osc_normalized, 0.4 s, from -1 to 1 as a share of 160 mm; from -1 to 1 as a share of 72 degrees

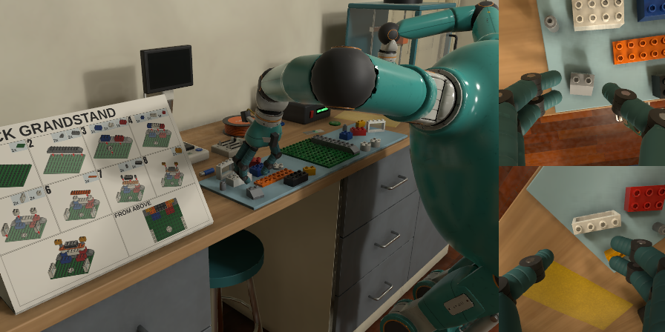R 442 -310 101, 0 0 -100, 66 75 0, 57, tips 0 -38 146, 12 37 146, -12 36 147. L 382 389 72, 31 -6 -95, -18 -98 0, 41, tips 0 30 146, 12 -28 146, -12 -28 147. Base. Camera -320 1129 494, 65 -67 -37, -72 -70 0

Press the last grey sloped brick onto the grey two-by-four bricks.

[0.000, 0.000, 0.000, 0.000, 0.000, 0.000, 0.08, 0.000, 0.000, 0.000, 0.000, 0.000, 0.000, 0.000, 0.000, 0.000, 0.002, 0.001, -0.006, 0.000, -0.001, -0.013, 0.35, 0.000, 0.000, 0.000, 0.000, 0.000, 0.000, 0.000, 0.000, 0.000, 0.000, 0.000, 0.000]
